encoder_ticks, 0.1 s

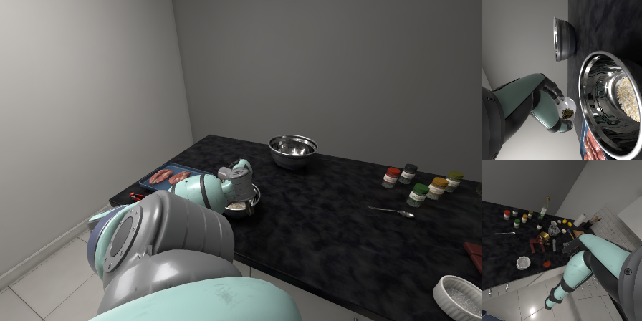R joints 136 17 -85 91 -82 98 -104, 453 10 500, 0 0 -100, 100 0 0, 96, tips 15 -12 123, 21 106 124, 4 106 125, -13 107 122. L joints -44 44 42 139 -9 -93 13, 242 636 132, -35 76 -54, -86 -49 -14, 46, tips 16 -16 125, 21 -77 126, 4 -76 126, -12 -70 121. Torso joints 471. Camera 80 85 531, 29 81 -50, 94 -35 -1
3598,2238,1087,3089,1119,3161,861,96,15,-12,123,21,106,124,4,106,125,-13,107,122,1547,2544,2530,3630,1942,993,2192,46,16,-16,125,21,-77,126,4,-76,126,-12,-70,121,471

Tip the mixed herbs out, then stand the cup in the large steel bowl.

3598,2238,1087,3088,1119,3161,861,96,15,-12,123,21,106,124,4,106,125,-13,107,122,1539,2591,2460,3621,1869,947,2178,31,15,-27,123,21,-70,124,5,-71,125,-12,-70,122,471
